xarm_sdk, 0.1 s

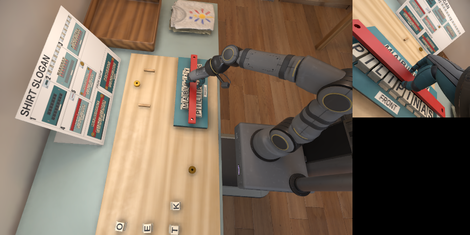R 410 -202 64, 1 -1 -100, 100 1 1, 15, tips 12 20 104, 13 58 105, 5 37 56. Base. Camera 500 223 739, -4 -38 -93, -100 -7 7
arm.set_servo_cartesian([410.5, -202.0, 64.5, 179.5, 0.4, 90.8])
arm.set_gripper_position(154)
arm.move_thumb(12.2, 20.0, 104.5)
arm.move_index(12.5, 57.8, 105.4)
arm.move_middle(5.4, 36.7, 56.1)
base.move(0.0, 0.0, 0.0)

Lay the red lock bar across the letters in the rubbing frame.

arm.set_servo_cartesian([410.5, -201.9, 63.8, 179.5, 0.4, 90.8])
arm.set_gripper_position(5)
arm.move_thumb(12.6, 21.5, 104.0)
arm.move_index(13.1, 55.8, 105.0)
arm.move_middle(5.4, 36.7, 55.5)
base.move(0.0, 0.1, 0.0)
